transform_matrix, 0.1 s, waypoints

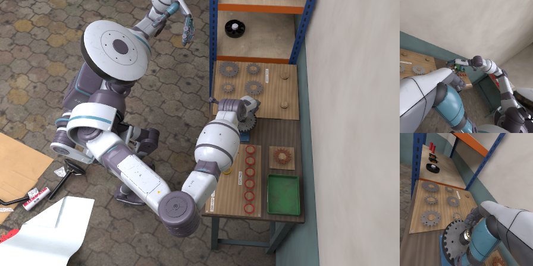R 638 31 927, 0 0 -100, 58 81 0, 87, tips 22 6 154, 33 111 155, 8 116 155. L 296 269 1151, -40 -86 -32, -92 35 20, 119, tips 21 14 152, 30 -130 154, 6 -130 154. Base. Camera 604 -826 2341, -9 47 -88, 99 14 -2
right matrix: -0.812 0.584 -0.003 0.638 0.584 0.812 0.005 0.031 0.005 0.002 -1.000 0.927; gripper: 0.087; thumb: 0.022 0.006 0.154; index: 0.033 0.111 0.155; middle: 0.008 0.116 0.155
left matrix: 0.057 -0.915 -0.399 0.296 -0.367 0.352 -0.861 0.269 0.929 0.196 -0.315 1.151; gripper: 0.119; thumb: 0.021 0.014 0.152; index: 0.030 -0.130 0.154; middle: 0.006 -0.130 0.154
base: 0.000 0.000 0.000

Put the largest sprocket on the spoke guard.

right matrix: -0.811 0.585 -0.001 0.638 0.585 0.811 0.006 0.031 0.004 0.004 -1.000 0.922; gripper: 0.072; thumb: 0.022 0.034 0.152; index: 0.032 0.100 0.155; middle: 0.008 0.101 0.153
left matrix: 0.057 -0.915 -0.399 0.296 -0.366 0.353 -0.861 0.269 0.929 0.195 -0.315 1.151; thumb: 0.021 0.013 0.152
